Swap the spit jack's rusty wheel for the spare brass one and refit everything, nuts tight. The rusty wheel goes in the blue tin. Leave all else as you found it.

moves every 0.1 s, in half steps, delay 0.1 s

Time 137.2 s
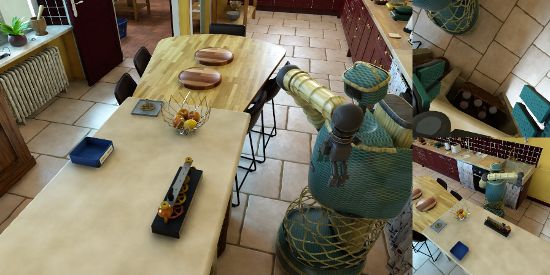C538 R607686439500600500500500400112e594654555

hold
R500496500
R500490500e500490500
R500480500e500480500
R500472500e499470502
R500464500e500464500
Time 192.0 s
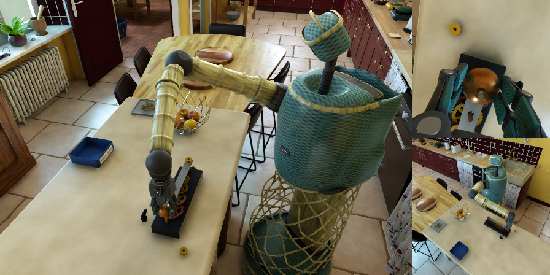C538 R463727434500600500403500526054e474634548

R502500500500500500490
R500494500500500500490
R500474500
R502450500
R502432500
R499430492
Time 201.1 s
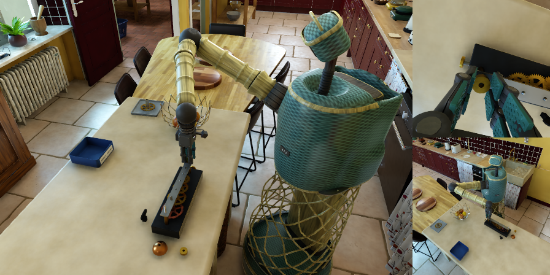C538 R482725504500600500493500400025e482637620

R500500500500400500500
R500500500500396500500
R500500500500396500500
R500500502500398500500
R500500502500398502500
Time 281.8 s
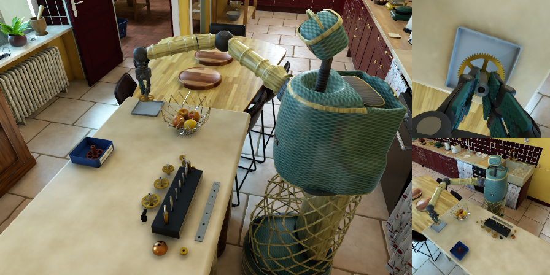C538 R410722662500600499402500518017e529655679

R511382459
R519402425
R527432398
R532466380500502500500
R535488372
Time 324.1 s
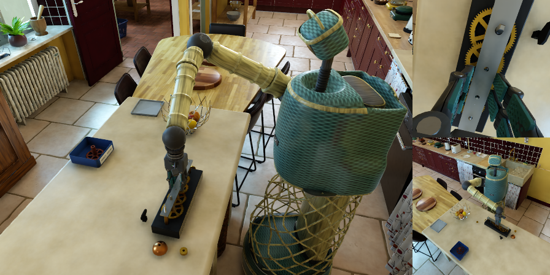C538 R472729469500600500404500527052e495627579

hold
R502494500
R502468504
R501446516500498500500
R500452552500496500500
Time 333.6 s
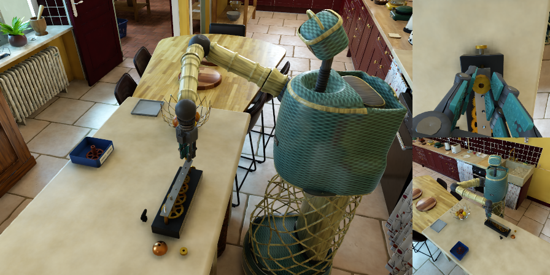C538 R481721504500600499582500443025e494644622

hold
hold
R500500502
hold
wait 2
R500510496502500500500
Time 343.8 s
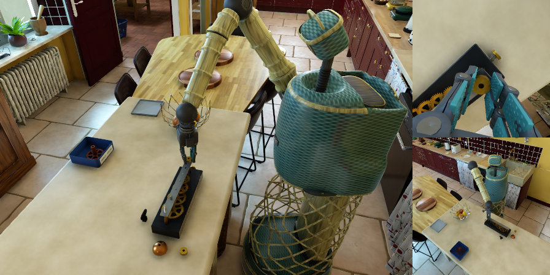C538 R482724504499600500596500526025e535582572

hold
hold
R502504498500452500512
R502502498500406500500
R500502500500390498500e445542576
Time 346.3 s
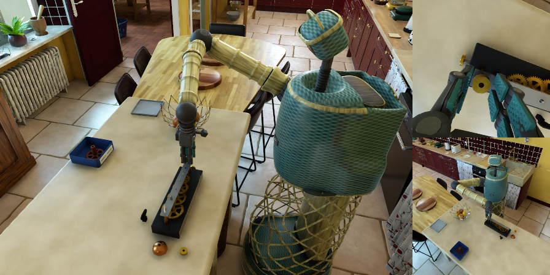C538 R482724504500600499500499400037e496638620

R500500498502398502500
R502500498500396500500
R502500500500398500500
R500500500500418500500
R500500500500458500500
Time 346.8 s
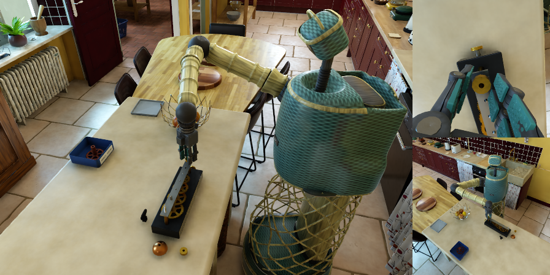C538 R482724504500600500580499439037e493646622

hold
hold
hold
hold
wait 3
R500500500500508500478
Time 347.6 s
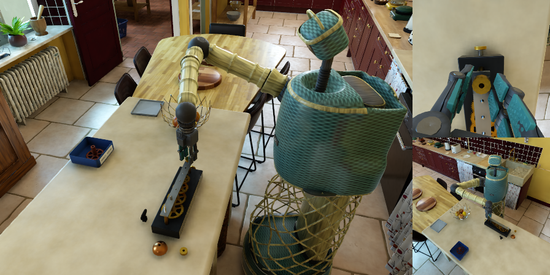C538 R482724504500600500582499443037e493646622

R500500500500520500500
R502500500500554500500
R500500500500586500500
R500500500500600500500
R500500500500602500500
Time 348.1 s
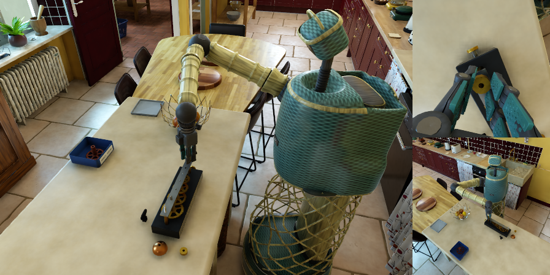C538 R482724504500600499537499407026e495641621

R500500500500602500500
R500500500500602500500
R500500500500602498500
R500500500500602498500
R500500502500602500500
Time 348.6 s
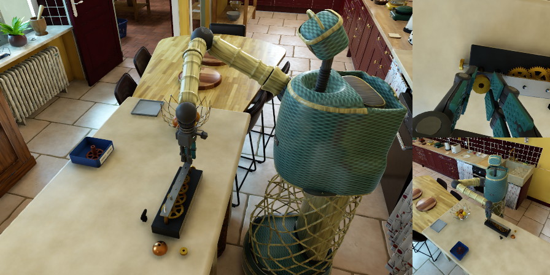C538 R482724504500600500443500418025e498631618

R502500502500604500500
R502500500500608500500
R502500500500608500500
R502500500500606500500
R502500500500608498500
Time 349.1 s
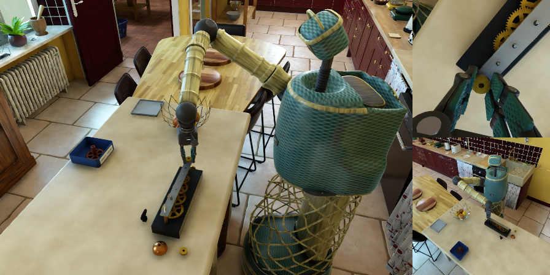C538 R482724504500600499400500505025e504620613

R502500500500606498500
R502500500500606500500
R502500500502608500500
R502500500502608498500
R502500500500606498500
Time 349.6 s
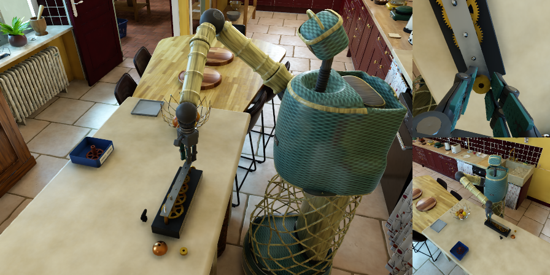C538 R482724504500600500452500588025e511606604

R502500500500608500500
R502500500500606500500e544442443
R502500500500608500500
R502500500502606500500
R502500500502608498500
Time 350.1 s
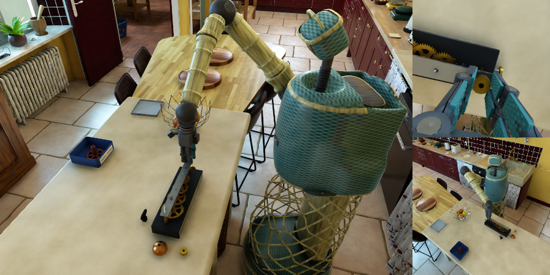C538 R482724504500600499551501586025e523592590

R502500500500608498500
R502500500502606500500e554456421
R502500500502578500500
R502500500502534500500
hold
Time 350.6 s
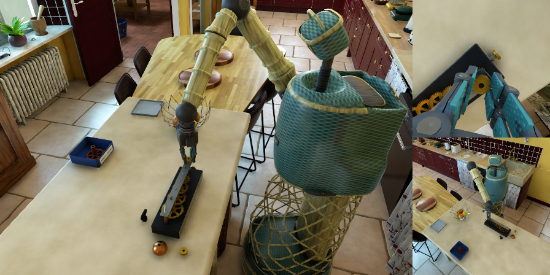C538 R482724504500600500596500526025e533583575

hold
R502500500502452500512
R502500500502406500500e456534561
R498500502500392500500
R496500502500392500500
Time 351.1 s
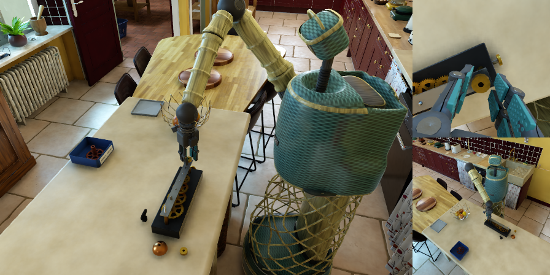C538 R482724504500600500568500573037e525589585

R500500500500390500500e449550567
R502500498500392500500
R500500498500392500500
R500500500500392500500
R500500500500394500500
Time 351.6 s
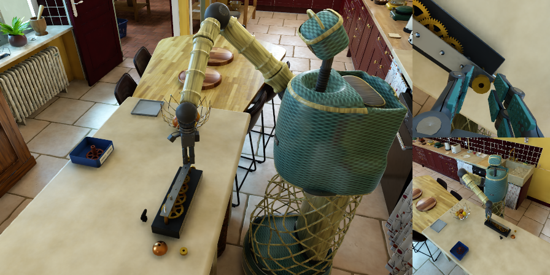C538 R482724504500600500471500596037e512604602

R500500500500392500500
R500500500500392500500e472550534
R500502500500392500500
R502500498500392500500
R502500498500392502500
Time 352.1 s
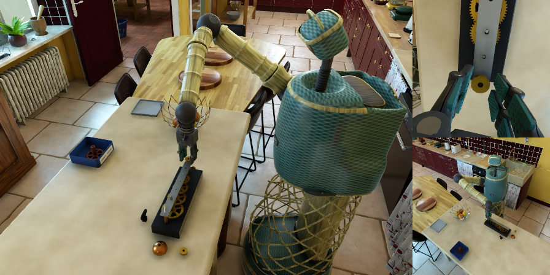C538 R482724504500600500403500523037e504619612

R500500500500394502500
R500500500502396500500
R500500500502396500500
R500502500500398500500
R500500500500396500500
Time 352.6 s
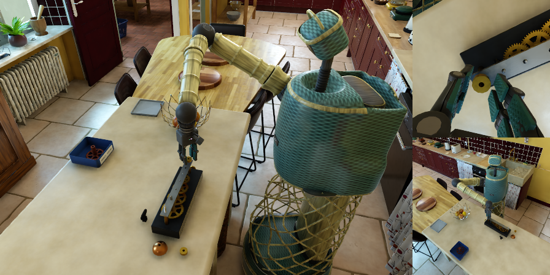C538 R482724504500600500428500431037e499631618

R502500498500396500500
R500500498500396500500
R500500500500398502500
R500500500502398502500
R502500500502398500500
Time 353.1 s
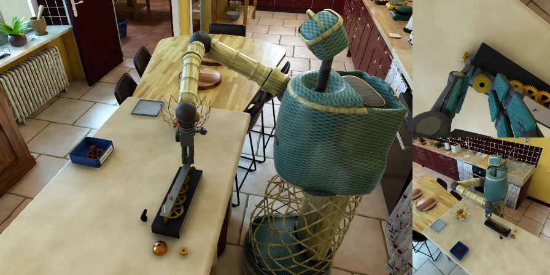C538 R482724504500600500519500402037e495640621

R502500498500398500500
R500502498500398500500
R500500500500416500500
R500500500500458500500
hold
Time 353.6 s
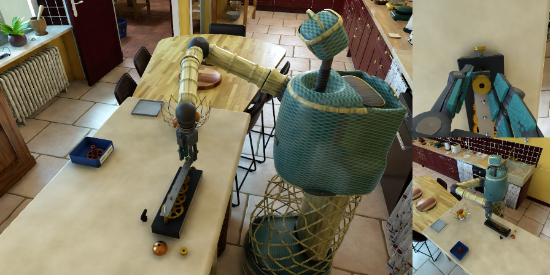C538 R482724504500600500582499443037e493647622

hold
R502500498500508500478
R502500498500520500500
R502498498500554500500
R500498500500586500500
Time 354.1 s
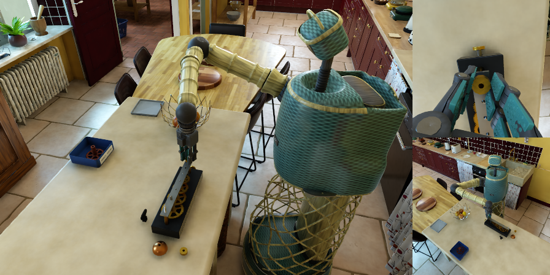C538 R482725504500600500569500427027e494645622

R500498500500600500500
R500498500500602500500
R500498500500602500500e509472493
R500498500500600500500
R500498500500602500500
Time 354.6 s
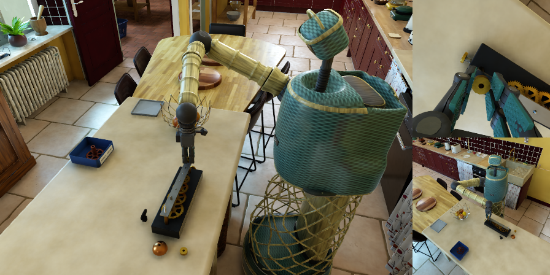C538 R482725504500600500480500402027e496637620

R500498500500604500500
R500498500500602500500
R500498500500602500500
R500498500498604500500
R500498500498606500500
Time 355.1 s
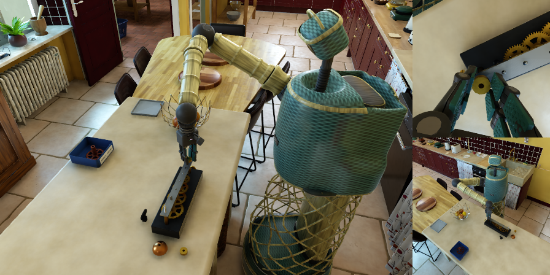C538 R482725504500600500407500463027e500626616

R500498500500606500500
R500498500500606500500
R502498500500606500500
R502500500500608500500
R502500500500608500500
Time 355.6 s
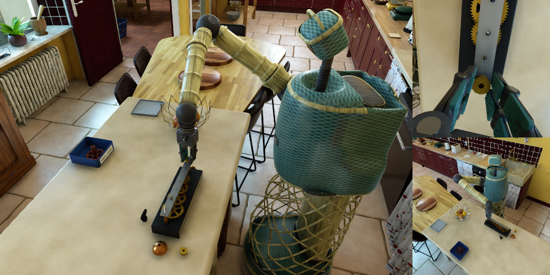C538 R482725504500600500420500560027e506614609

R502500500500606498500e535446462
R502500500500606498500
R502500500500606500500
R502500500500606500500
R502500500500608500500
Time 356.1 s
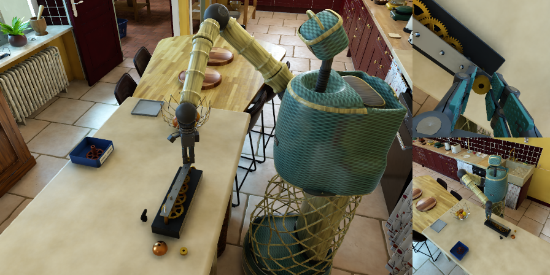C538 R482725504500600500510500599027e516599598

R502500500500606500500
R502500500500606500500e549446433
R502500500500606500500
R502500498502608500500
R502500498502582500500
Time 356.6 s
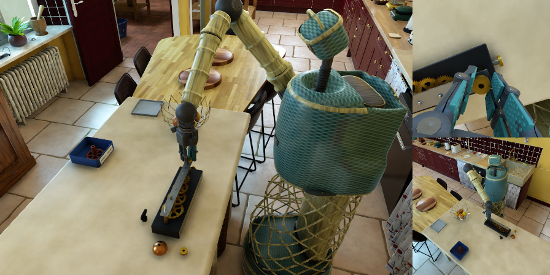C538 R482725504500600499591501542027e529586580

R502500498502538500500
hold
hold
hold
hold
R502500498500454498510
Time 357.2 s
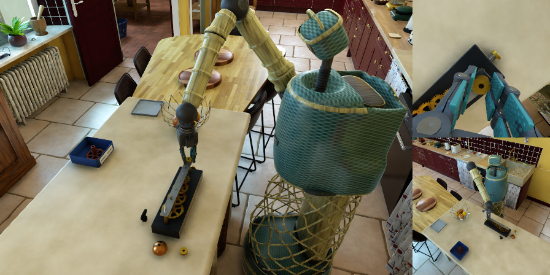C538 R482725504499600500596501526027e532584576

R502500498500406498500e456536563
R500500500500390500500
R500500502500390500500
R500498500500392500500
R498500500500392500500
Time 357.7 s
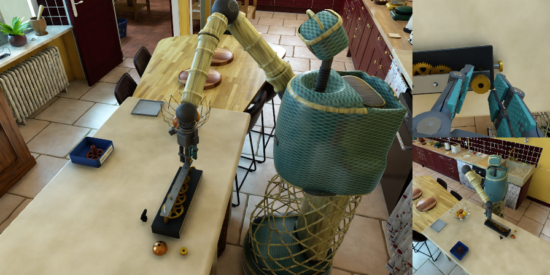C538 R482725504500600500542500591037e519596594

R500500500500392500500
R502500498500392500500e461552545
R500500498500392500500
R500500498500392500500
R500502500500392500500
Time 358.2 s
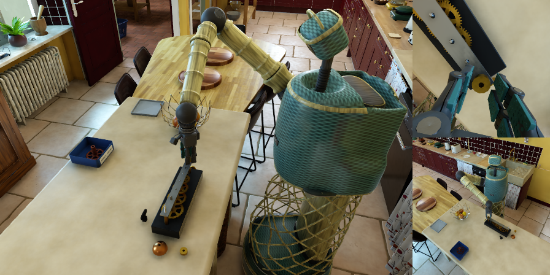C538 R482724504500600500443500582037e508611608

R500500500500392500500
R500500500500394500500
R500500498500392500500
R500500498500394500500
R502500500500396500500
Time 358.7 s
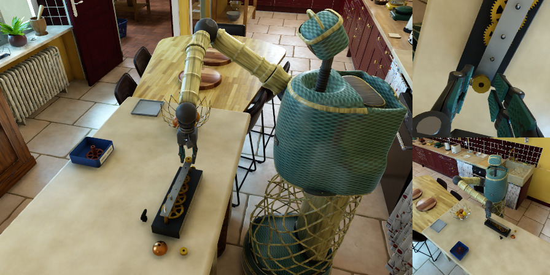C538 R482724504500600500400500493037e501625615

R502500500500398502500
R500500498500398502500
R500502500502396500500
R500500500502396500500
R500500498500396500500
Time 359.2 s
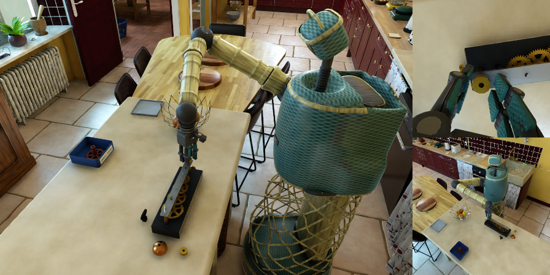C538 R482725504500600500452500412037e497636619

R502500500500398500500
R500500500502398500500
R500500498502396500500
R500500498500396500500
R502500500500396502500
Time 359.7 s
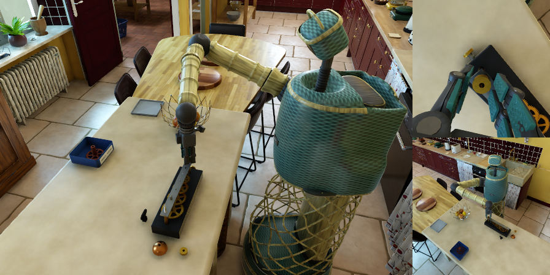C538 R482724504500600500547500412037e494645622

R502500500500418502500
R502500500500458500500
hold
hold
R500500500500508500478
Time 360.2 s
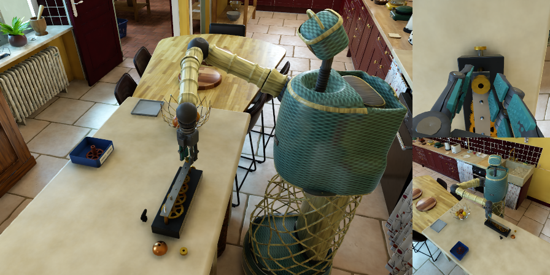C538 R482725504500600500583500444037e493647622

R498500498500522500500
R500500498500554500500
R500500500500586500500
R500500500500600500500
R500500500500602500500
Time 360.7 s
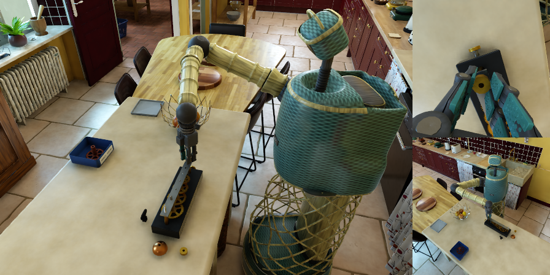C538 R482725504500600500546500411025e494642621

R500500498500602498500
R500500498500602498500e509474491
R500500498500602500500
R500500498500602500500
R500500498500602500500
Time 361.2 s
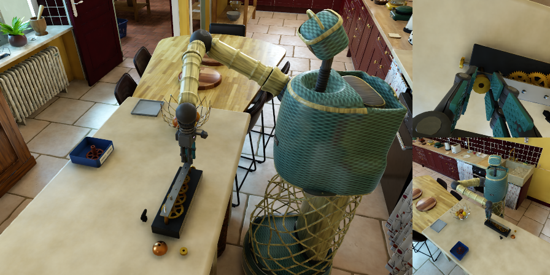C538 R482725504500600500452500412025e497634618

R500500498500602500500
R500500498500604500500
R500500498500604500500
R498500498500606500500
R498500498500606500500
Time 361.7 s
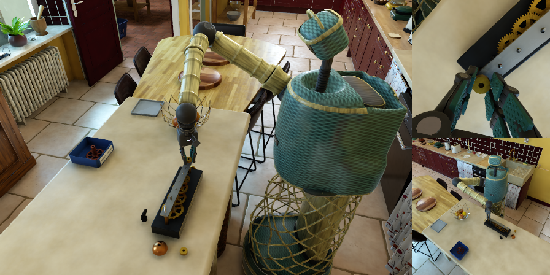C538 R482725504500600500400500493025e502622614

R498500498500608500500
R498500498500608500500
R498500498500606500500
R498500498500608500500
R498500498500608500500
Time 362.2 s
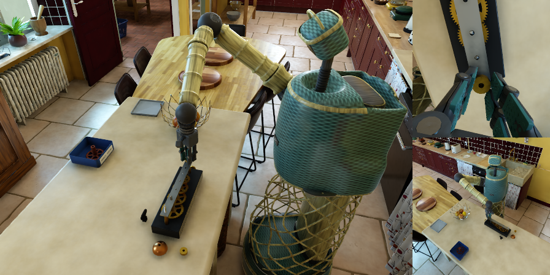C538 R482725504501600500442500581025e509610606

R498500500500608502500
R498500500500606502500
R498500500500606500500e542444443
R498500500500606500500
R498500500502608500500
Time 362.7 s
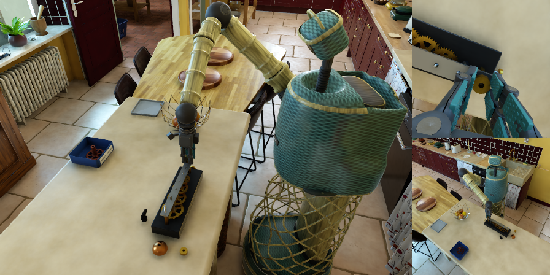C538 R482725504501600499540501592025e519595593

R498500500502608500500
R500500500502606500500
R498500500502582500500
R498500500502538500500
R498500500502510500500
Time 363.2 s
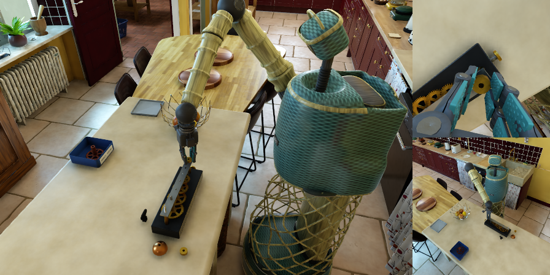C538 R482725504500600500596500528025e529586579

hold
hold
R500500500500452500512
R500500500500406500500e460534555
R498500502500390500500
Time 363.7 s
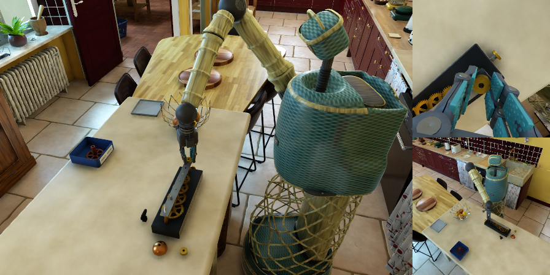C538 R482725504500600500588500548037e525589585

R500500500500390502500
R502500498500392502500
R500500498502392500500
R498500500502392500500
R500500500500392500500
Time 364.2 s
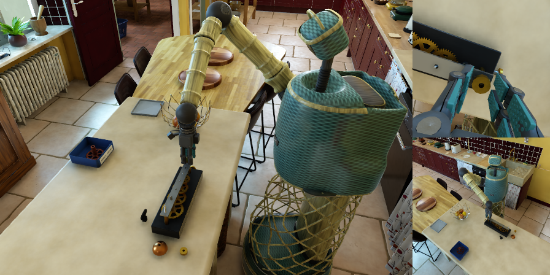C538 R481725504500600500502500600037e513604601

R502500500500392500500
R502500500500392500500
R500502500500392500500
R500502500500392500500
R500500498502392500500
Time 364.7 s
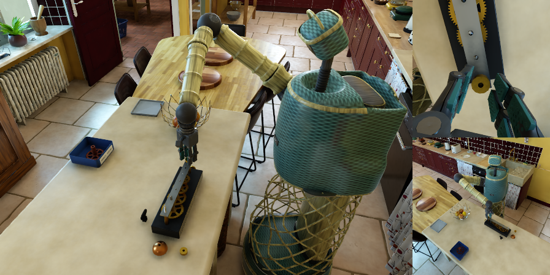C538 R482725504500600500415500552037e504619612

R500500498502394500500
R502500498500394500500
R502502500500396500500
R500502502500396500500
R500500500500396500500
